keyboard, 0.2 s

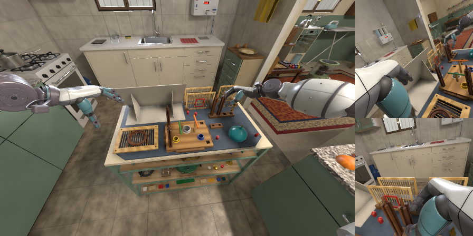R 321 487 626, -64 77 -8, -11 0 99, 34, tips 22 31 153, 29 86 155, 6 85 155. L -297 349 378, 26 95 14, -46 25 -85, 119, tips 21 14 152, 30 -130 154, 6 -130 154. Base. Head -14 46. Camera 629, 0 72 70, 100 0 0

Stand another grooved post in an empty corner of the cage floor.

R> a8 f14 s2 q1
